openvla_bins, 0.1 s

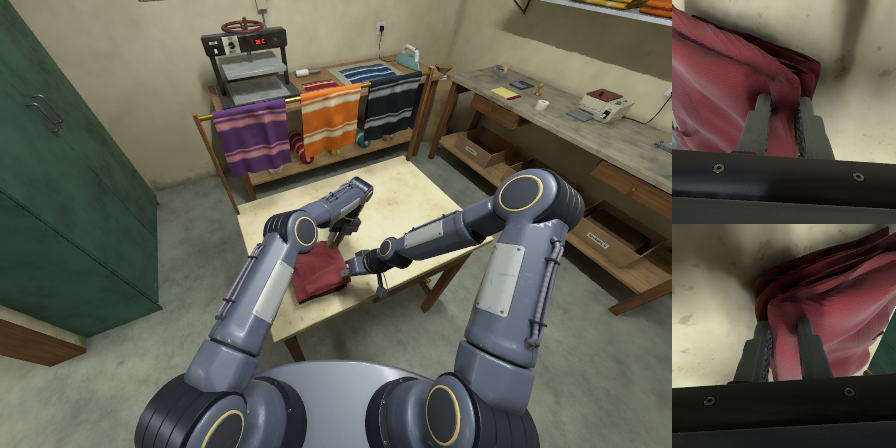R 37 160 813, -52 38 76, -83 -2 -56, 21. L -11 70 889, -37 77 52, 83 2 56, 20. Base. Head 0 50. Camera 1600, 0 -64 -77

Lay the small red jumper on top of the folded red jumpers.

128 128 128 128 128 128 61 128 128 128 128 128 128 59 128 128 128 128 128
